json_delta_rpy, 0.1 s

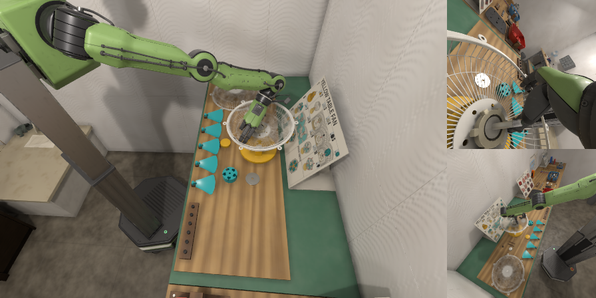R 367 -509 177, -19 30 -93, -97 -22 13, 86, tips 15 -4 124, 23 97 126, 6 97 125, -10 40 66. Base. Camera -152 -857 887, 44 42 -79, 62 -78 -7

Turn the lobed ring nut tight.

{"arm": {"position": {"x": 5.4, "y": 0.0, "z": -1.3}, "rotation": {"roll": -1.1, "pitch": -0.7, "yaw": 0.9}}}
